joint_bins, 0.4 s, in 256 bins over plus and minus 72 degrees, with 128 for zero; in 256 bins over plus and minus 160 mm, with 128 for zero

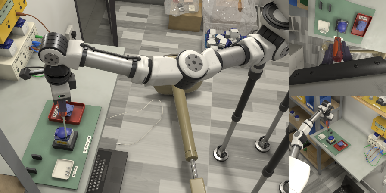R joints -20 97 68 37 -75 -104 163, 945 19 257, 10 -1 -100, 1 -100 1, 22. Torso joints 679. Base. Camera 883 662 1066, -18 -59 -79, -96 29 0

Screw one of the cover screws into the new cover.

130 129 125 124 131 126 90 1 128 128 128 128
